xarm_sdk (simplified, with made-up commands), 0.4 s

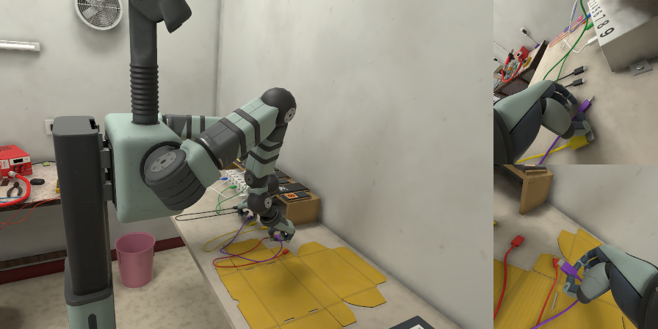R 449 -91 73, 5 20 -98, 96 -27 0, 5, tips 15 26 91, 15 50 92, 6 37 53, -8 36 47. L 483 186 5, 17 9 -98, 48 -88 0, 12, tips 14 -22 90, 14 -56 91, 6 -36 62, -8 -34 55. Base. Camera -101 -820 647, 46 82 -33, 88 -46 8
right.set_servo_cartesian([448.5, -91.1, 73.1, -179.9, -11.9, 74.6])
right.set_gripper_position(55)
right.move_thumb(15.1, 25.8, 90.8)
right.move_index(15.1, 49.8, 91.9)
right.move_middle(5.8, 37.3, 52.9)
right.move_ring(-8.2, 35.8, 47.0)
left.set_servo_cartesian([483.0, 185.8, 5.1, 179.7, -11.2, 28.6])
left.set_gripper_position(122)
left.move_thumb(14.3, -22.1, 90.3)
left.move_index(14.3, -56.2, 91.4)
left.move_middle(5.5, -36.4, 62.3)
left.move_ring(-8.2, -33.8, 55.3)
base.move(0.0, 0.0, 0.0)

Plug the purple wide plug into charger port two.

right.set_servo_cartesian([448.4, -91.2, 73.3, -179.9, -11.9, 74.6])
right.set_gripper_position(0)
right.move_thumb(15.7, 41.7, 82.9)
right.move_index(19.0, 33.1, 80.0)
right.move_middle(5.7, 37.3, 52.8)
right.move_ring(-8.1, 35.1, 47.5)
left.set_servo_cartesian([483.2, 185.8, -2.6, 180.2, -11.5, 28.6])
left.set_gripper_position(121)
left.move_thumb(14.1, -21.9, 90.2)
left.move_index(14.2, -56.2, 91.3)
left.move_middle(5.5, -36.4, 61.8)
left.move_ring(-8.2, -33.8, 55.1)
base.move(0.0, -0.1, 0.0)
